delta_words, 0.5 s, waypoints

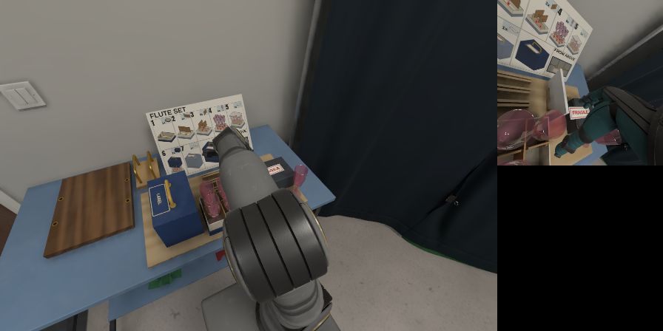R -17 489 480, 2 100 0, 35 -1 94, 78, tips 13 -6 105, 18 85 106, 3 84 106. Base. Camera 1512, 0 71 71, 100 0 0

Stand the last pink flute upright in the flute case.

R right 207 down 22 away 33 tipleft 1 close 1t500500500i500499500m500500500 B500500500
